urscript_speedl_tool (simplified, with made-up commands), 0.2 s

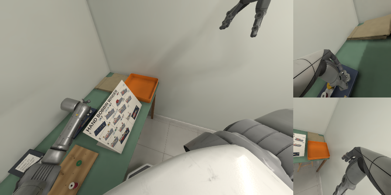R 373 121 476, 0 100 0, -45 0 90, 104, tips 9 -10 133, 25 112 135, 7 113 135, -11 113 131. L -478 666 451, 9 99 6, 59 0 -81, 5, tips 17 -36 122, 19 -67 124, 7 -47 72, -11 -45 64. Base. Camera 736, 0 76 65, 100 0 0

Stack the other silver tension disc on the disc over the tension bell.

right: speedl(in_tool([0.000, 0.000, 0.000, 0.00, 0.00, 0.00]), a=5)
right: rq_move(0)
right: set_thumb([0.000, 0.000, 0.000])
right: set_index([0.000, 0.000, 0.000])
right: set_middle([0.000, 0.000, 0.000])
right: set_ring([0.000, 0.000, 0.000])
left: speedl(in_tool([-0.003, -0.002, 0.032, 0.00, 0.00, 0.00]), a=5)
left: rq_move(255)
left: set_thumb([0.000, 0.000, 0.000])
left: set_index([0.000, 0.000, 0.000])
left: set_middle([0.000, 0.000, 0.000])
left: set_ring([0.000, 0.000, 0.000])
set_base([0.000, 0.000, 0.00])
